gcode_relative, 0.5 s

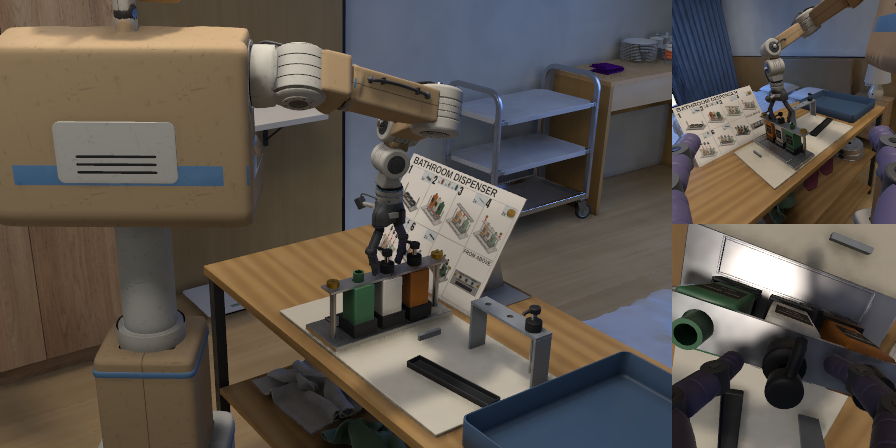R 321 -449 987, 0 1 -100, 77 -64 0, 62, tips 0 -40 146, 0 39 147. L 364 152 1260, -13 -99 -7, -99 14 -7, 126, tips 0 75 146, 0 -74 147. Base. Camera -1429 -368 1784, 93 2 -37, 2 -100 0

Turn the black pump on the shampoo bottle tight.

T1 G91 G1 X8.8 Y-15.1 Z65.2 A0.0 B-0.1 C2.6 S62.3
